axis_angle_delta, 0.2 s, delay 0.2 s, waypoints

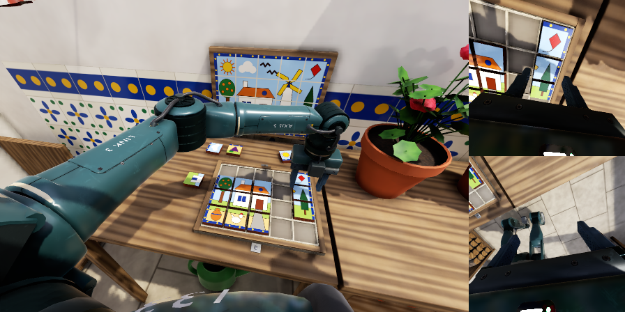R 303 -286 1081, 0 0 -100, 0 -100 0, 110. L 524 -17 865, 0 0 -100, 19 -98 0, 61. Base. Head 22 41. Camera 107 31 1296, 70 28 -66, 37 -93 0

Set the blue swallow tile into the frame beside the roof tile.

left position: 0.0 0.0 1.0; rotation: 0.37 0.27 0.89 1.0
base: 0.0 0.0 0.0
head: -0.5 -0.3
